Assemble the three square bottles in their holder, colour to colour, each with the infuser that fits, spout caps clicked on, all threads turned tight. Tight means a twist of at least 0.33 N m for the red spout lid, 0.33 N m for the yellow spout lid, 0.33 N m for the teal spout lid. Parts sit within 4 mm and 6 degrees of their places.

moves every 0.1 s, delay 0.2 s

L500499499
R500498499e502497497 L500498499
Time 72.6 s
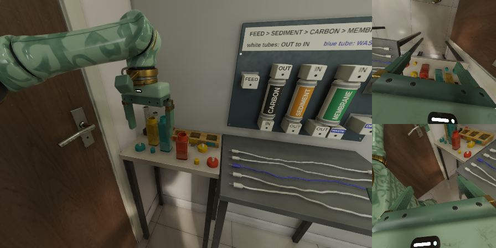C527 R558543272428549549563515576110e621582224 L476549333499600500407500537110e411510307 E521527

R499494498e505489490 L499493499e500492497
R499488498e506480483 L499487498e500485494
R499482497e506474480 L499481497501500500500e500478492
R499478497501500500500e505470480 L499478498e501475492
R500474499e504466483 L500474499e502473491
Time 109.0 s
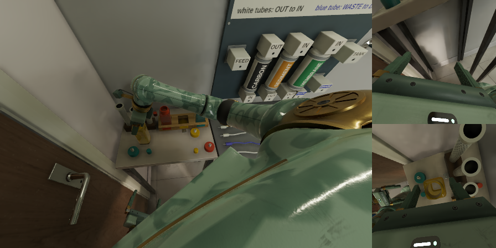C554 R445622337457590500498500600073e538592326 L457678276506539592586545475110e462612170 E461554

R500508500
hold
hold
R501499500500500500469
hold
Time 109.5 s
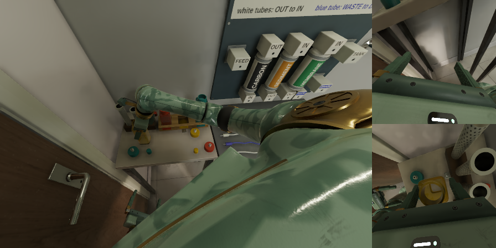C554 R445630337457590500498499600073e539595323 L457678276506539592586545475110e462612170 E461554

hold
hold
hold
hold
R500486500500501500500
R502471501500502500500
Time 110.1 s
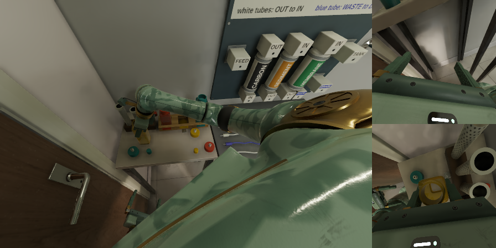C554 R445629337457590500498499600052e539595323 L457678276506539592586545475110e462612170 E461554

R507456504500507500500
R514448508500512500500e505482518
R518444511500516500500e506477520
R522446513500519500500e508473522
R531454519500527499500e517472522
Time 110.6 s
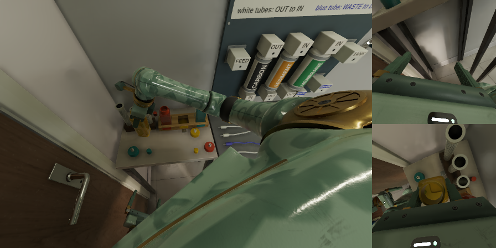C554 R449610339456590505511500599052e540589329 L457678276506539592586545475110e462611170 E461554

R541466524499536499500
R550479529500543500500
R555489532500546500500
R557497532500548500500e536478506
R555503531500547500500e532481503
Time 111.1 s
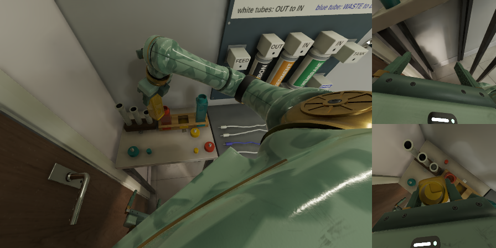C554 R469592350466590528564501577052e551575339 L457678276506539592586545475110e462611170 E461554

R546521525500539499500e527494497
R536537519500530499500e521507491
R525545513500520499500
R516543508500513500500
R509536504500508500500
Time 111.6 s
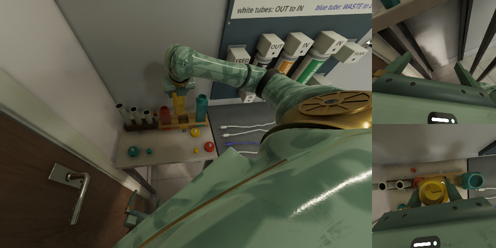C554 R492602363490590542598502519052e567570339 L457678276506539592586545475110e462612170 E461554

R505527502500504500500
R502517500500502500500
R501509500
R500504499
hold
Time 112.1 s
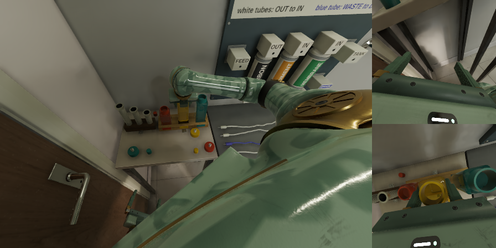C554 R495617365495590542600502509052e571576334 L457678276506539592586545475110e462612170 E461554

hold
R500499500
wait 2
R500503500
R500506501500499500500
R500511501
R500514500
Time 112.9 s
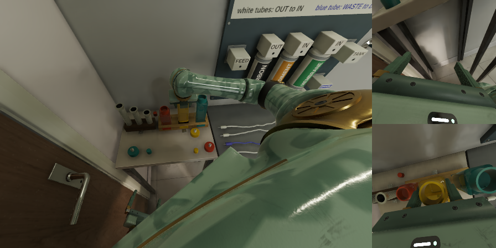C554 R495619366494590542600502509052e571577334 L457678276506539592586545475110e462612170 E461554

R500516499
R500515499
R500512500
R500508500
R500504500
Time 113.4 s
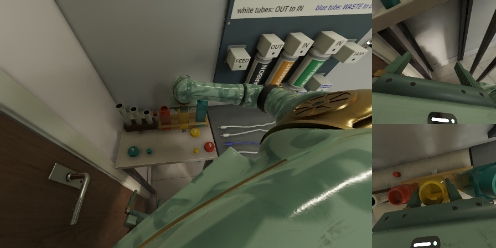C554 R495626366494590542600502510052e571580332 L457678276506539592586545475110e462612170 E461554

hold
hold
R500500500
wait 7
R500500500500500500514
hold
hold
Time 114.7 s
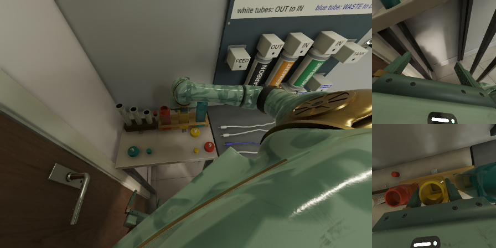C554 R495628366494590542600502510052e571580332 L457678276506539592586545475110e462612170 E461554

hold
R500496500
R500486499
R500472499
R501457500
R496450499500497500492
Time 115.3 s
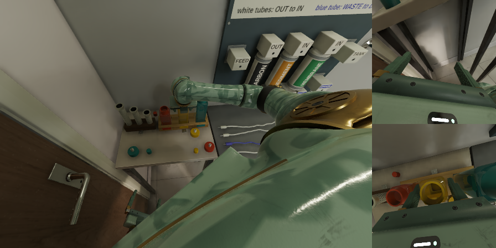C554 R495626366494590542600502510066e571579332 L457678276506539592586545475110e462612170 E461554

R478461497498487499500
R459478495497476499500
R445494493497467499500
R440502491498463500500
R438506491500462501500
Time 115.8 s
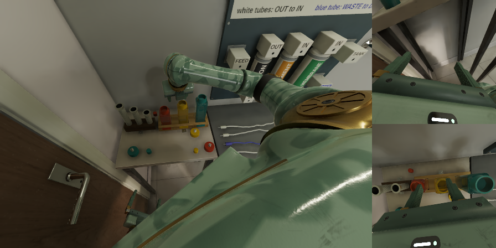C554 R487607365488591539596502527058e564574338 L457678276506539592586545475110e462612170 E461554

R440508491502463503500
R448511492503468504500
R459515494503475504500
R477519496502485503500e488514490
R491521498
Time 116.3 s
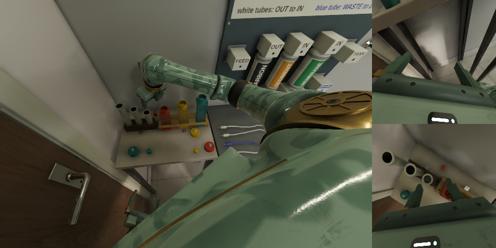C554 R457610361466591525562501579058e546580337 L457678276506539592586545475110e462612170 E461554

R499517500501499501500
R500510500
R501505500
hold
hold
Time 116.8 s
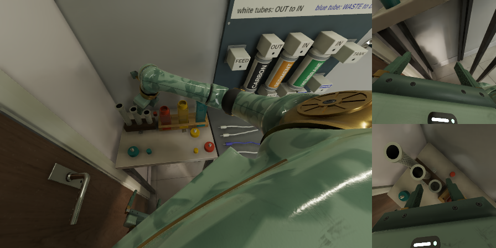C554 R451618360461589523550500586058e542584333 L457678276506539592586545475110e462612170 E461554

R500499500
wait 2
R500501499
R500506499
R500513499
R500515500
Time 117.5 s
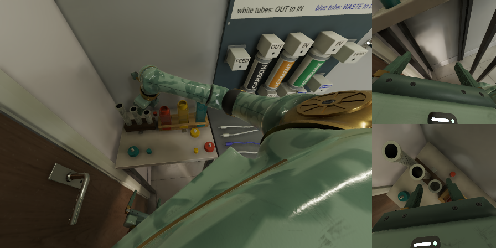C554 R451619360461589523551500586058e543585333 L457678276506539592586545475110e462612170 E461554

R500513500
R500507500
R500502499
hold
R500500500500500500469
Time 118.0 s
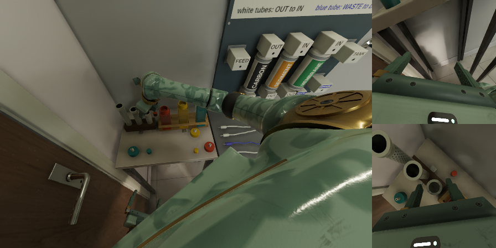C554 R451624360461589523551500586058e543587331 L457678276506539592586545475110e462612170 E461554

R500500500
hold
hold
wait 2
R500485500
R500468500
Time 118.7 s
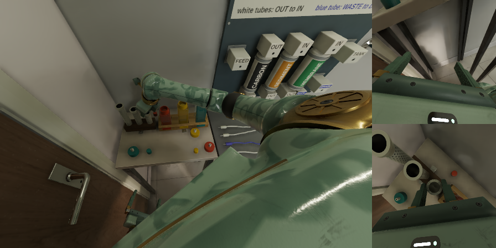C554 R451625360461589523551500586037e543587331 L457678276506539592586545475110e462612170 E461554

R500451500
R500441500
R500435500
R503436500499502500500
R517448502499511500500
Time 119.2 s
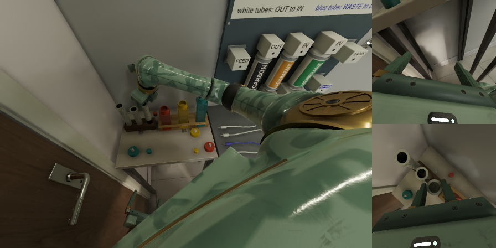C554 R451607360460589523551500586037e542579336 L457678276506539592586545475110e462612170 E461554

R533465504500522499500e516478511
R545486506500530499500
R547501506500533500500
R536514504500525500500
R521519502500515499500
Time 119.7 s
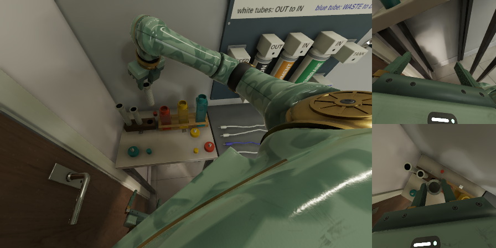C554 R462585361467589531571501570037e547566343 L457678276506539592586545475110e462612170 E461554

R509517501
R503510500
R501505500
hold
hold
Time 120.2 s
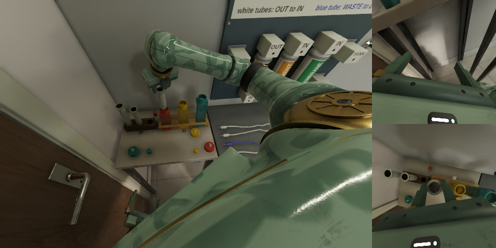C554 R473592362477589538587501550037e555567343 L457678276506539592586545475110e462612170 E461554

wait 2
R500501499
R499503499
R499505500
R500505500
R500505500
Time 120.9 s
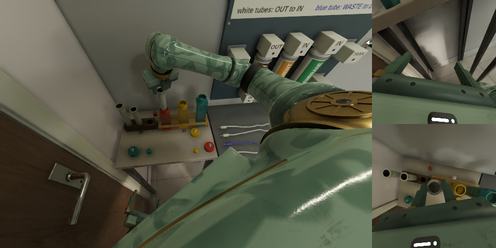C554 R473593362477589538587501550037e555568342 L457678276506539592586545475110e462612170 E461554

R500505500
R500505500
R500505499
R500504499
hold
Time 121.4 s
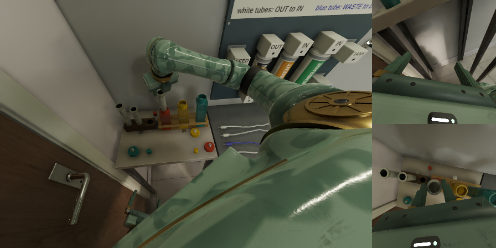C554 R472596362477589538586501550037e555569342 L457678276506539592586545475110e462612170 E461554

hold
hold
R500504500
R500510500
R500517500
R500523500
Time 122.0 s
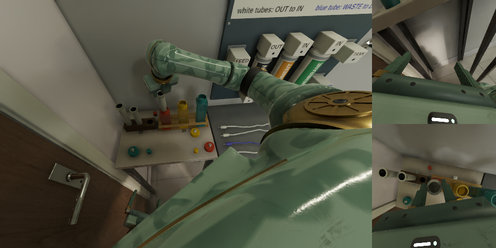C554 R472598362477589538587501550037e555570341 L457678276506539592586545475110e462612170 E461554

R501530499
R501533499
R500530499500501501500
R500523500
R500516500500500500500e501509494
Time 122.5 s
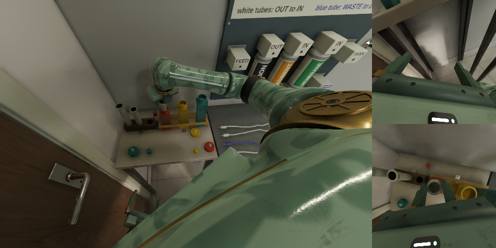C554 R472611362477589538587501550037e557576338 L457678276506539592586545475110e462612170 E461554

R500510499e500507496
hold
hold
hold
R501501500499500500515
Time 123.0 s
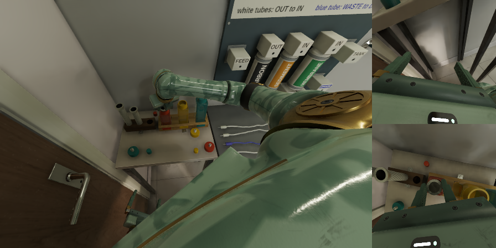C554 R472618362477589539587501550037e557580336 L457678276506539592586545475110e462612170 E461554

hold
hold
hold
R499497500500500500507
R498486500
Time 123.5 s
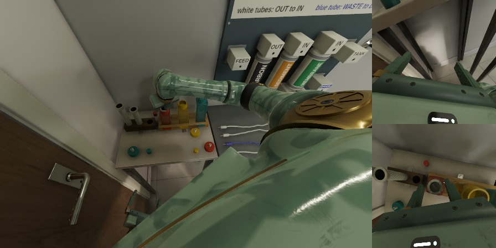C554 R472619362477590538587502550052e557580335 L457678276506539592586545475110e462612170 E461554

R493474499500497500500
R475472497500489500500
R454477494499480499500
R442482493499476499500
R440484493500475500500
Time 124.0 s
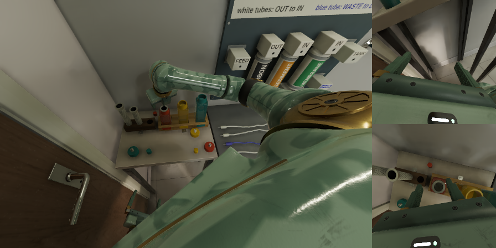C554 R468611362474590536583502555059e553577338 L457678276506539592586545475110e462612170 E461554

R446490493501477502500
R455497494501480502500
R473509496500488501500
R489518499500495501500
R499518500
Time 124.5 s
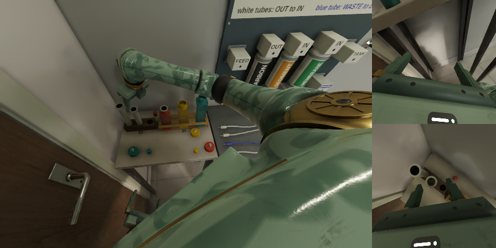C554 R440604359462590524555501584059e531575338 L457678276506539592586545475110e462612170 E461554

R501511500
hold
hold
hold
hold
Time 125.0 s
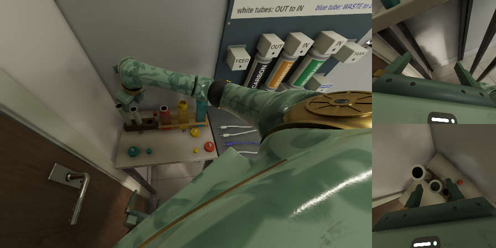C554 R437611358461589522551501586059e530577336 L457678276506539592586545475110e462612170 E461554

hold
R500507499
R500514499501500500500
R501516499
R501513500
R501507500
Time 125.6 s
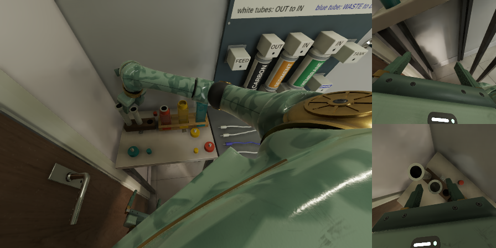C554 R437615358461589523551500586059e530578335 L457678276506539592586545475110e462612170 E461554

hold
hold
R500500499500500500469
hold
hold
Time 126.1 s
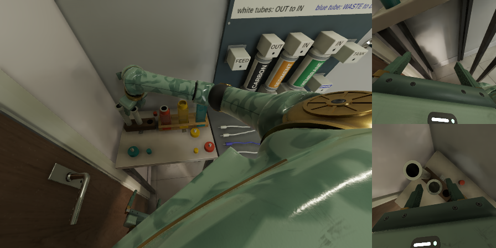C554 R438617358461589523551500586053e531580334 L457678276506539592586545475110e462612170 E461554

hold
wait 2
R500487500
R500472500e497491504
R500455501e495484508
R500446500
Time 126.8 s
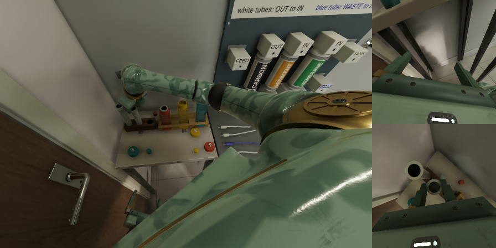C554 R438614358461589523551500586037e531579335 L457678276506539592586545475110e462612170 E461554

R500441500
R500440499
R500441499
R503443500
R517455502500504500500
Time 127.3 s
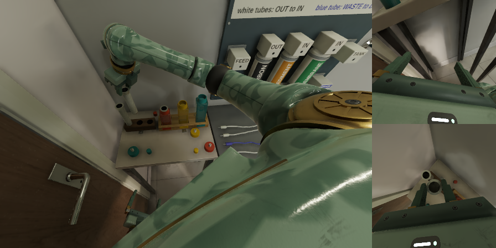C554 R438586358461589523551501586037e527567340 L457678276506539592586545475110e462612170 E461554

R533469504500509500500
R548486505500512500500
R557498506500514499500
R561504507499516499500e553498505
R561504507499516499500
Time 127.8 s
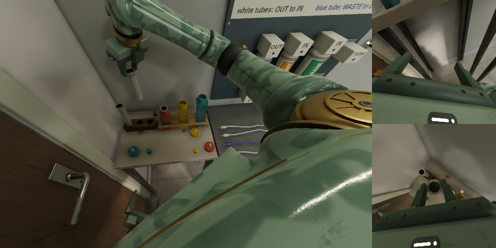C554 R453569359463589528561501579037e535555346 L457678276506539592586545475110e462612170 E461554

R560505507500516499500
R560504506500516499500
R555505505499515500500
R547507505499513500500
R532513504500508499500
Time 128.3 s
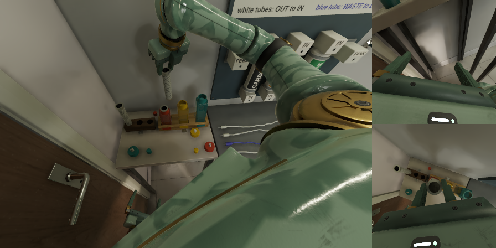C554 R483571362472589536581501559037e563552346 L457678276506539592586545475110e462612169 E461554

R517516502500504499500
R507514500
R503509500500501500500
R501505500
hold
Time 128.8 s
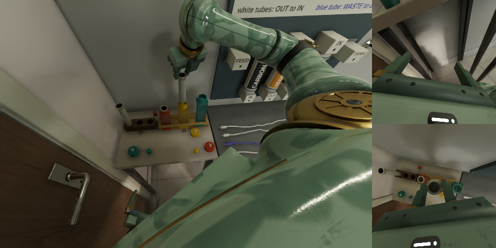C554 R495577364476589539587501550037e577551341 L457678276506539592586545475110e462611169 E461554

hold
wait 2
R499501500
R499503500
R499505500
R500505500
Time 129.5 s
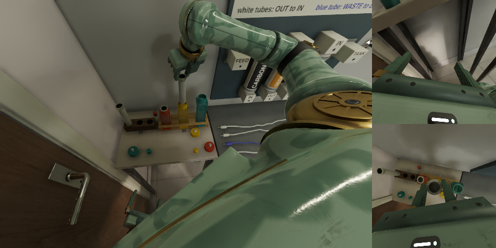C554 R495578364476589539587501550037e577552341 L457678276506539592586545475110e462611170 E461554

R500505500
R500505500
R500505499
R500505499
R500504500
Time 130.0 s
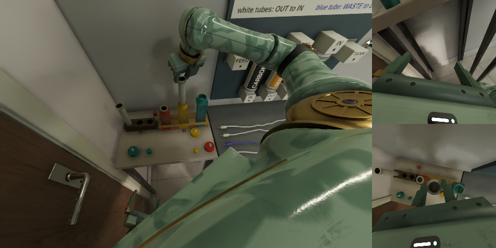C554 R495581364476589539587501550037e577553341 L457678276506539592586545475110e462611170 E461554

hold
hold
hold
R501503499
R501509499
R500517500
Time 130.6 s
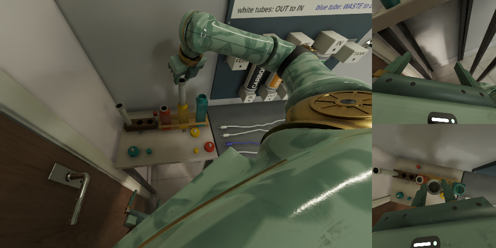C554 R495583364476589539587501550037e578554340 L457678276506539592586545475110e462611170 E461554

R500523500
R500529500
R500533499
R500535499
R500535499
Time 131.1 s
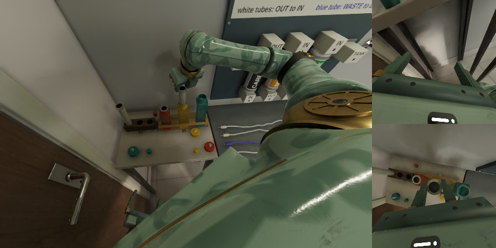C554 R495594364477589539587501550037e579558339 L457678276506539592586545475110e462611170 E461554

R500530500
R501523500
R501515500
R500509499
R500504499
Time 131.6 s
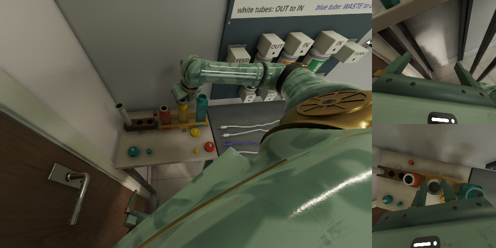C554 R495610365477589539587501550037e580564336 L457678276506539592586545475110e462611169 E461554

hold
hold
R500501500500500500515
hold
hold
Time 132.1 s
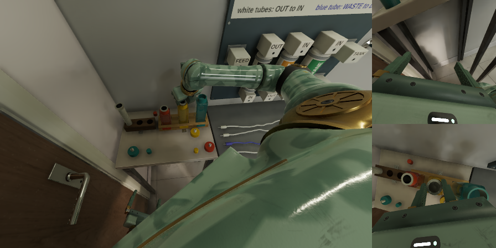C554 R495611365477589539587501550037e580565336 L457678276506539592586545475110e462612170 E461554

R500501500
R499493500
R496480500499501500500
R482475498499502500507
R460482495500504500500
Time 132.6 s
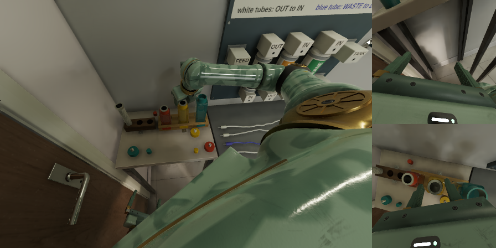C554 R494609364477589539587501550052e580565336 L457678276506539592586545475110e462611170 E461554

R442491494500506500500e435519512
R435495494500507500500
R436497493500507500500
R437497493500507500500
R436497493500507501500
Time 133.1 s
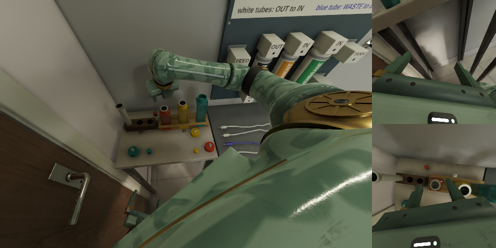C554 R470603362481590540591501541059e556569341 L457678276506539592586545475110e462612169 E461554

R435497493501507501500
R439498494501507501500
R446498494501506501500
R457500495501504501500
R467503497501503501500
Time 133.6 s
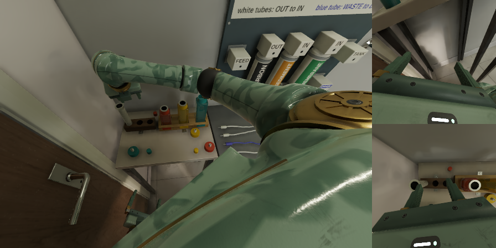C554 R438602359486590541596501530059e521568338 L457678276506539592586545475110e462612170 E461554

R479506499500502501500
R489506500500501501500
R496505500
hold
hold
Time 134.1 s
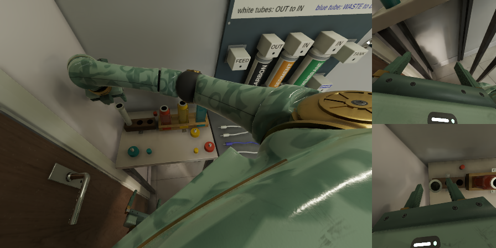C554 R425604357487590542597502526059e505565330 L457678276506539592586545475110e462612170 E461554

hold
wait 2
R501507500
R501514500
R502516500
R501512499
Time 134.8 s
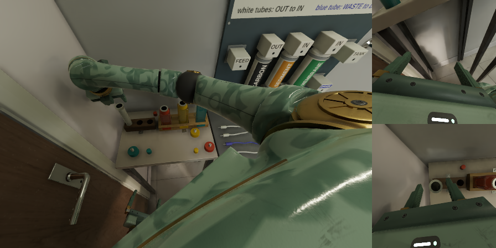C554 R425605357487590542597502526059e505566330 L457678276506539592586545475110e462612170 E461554

R501507499
hold
hold
R500499500500501500469
hold
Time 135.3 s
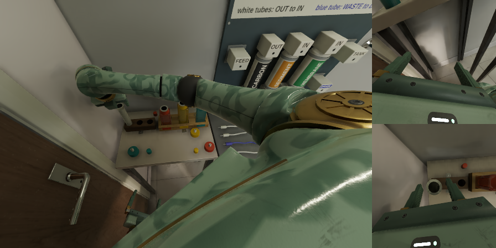C554 R426610357487590542597502526059e505568329 L457678276506539592586545475110e462612170 E461554

hold
hold
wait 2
R500486500
R500470500
R500453500
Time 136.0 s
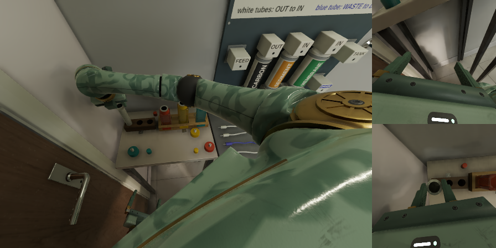C554 R426610357487590542597502525036e505568329 L457678276506539592586545475110e462612170 E461554

R502444500
R508441500500499499500
R519447501500498499500
R537462504500497500500
R553476506500496500500
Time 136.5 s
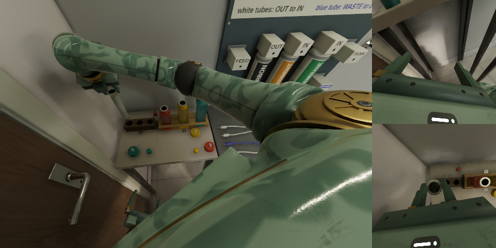C554 R427587357487590542597502525036e504559333 L457678276506539592586545475110e462612170 E461554

R561484507500495499500
R562486506499495499500
R561486506499496499500
R561486506499496499500e559493511
R562485506499495499500e559494506
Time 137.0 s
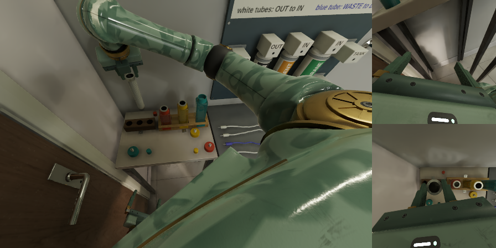C554 R452574359483589542594502533036e527554344 L457678276506539592586545475110e462612170 E461554

R562486506499495499500
R562486506500495499500
R561485505500495499500
R561486505499495499500
R560486506499496499500
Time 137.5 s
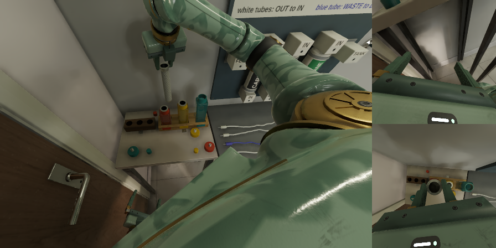C554 R483566363480589540591502541036e559551347 L457678276506539592586545475110e462611169 E461554

R555487505499496499500
R548490504500496500500
R534501503500497500500
R520510502
R509512501e514500490
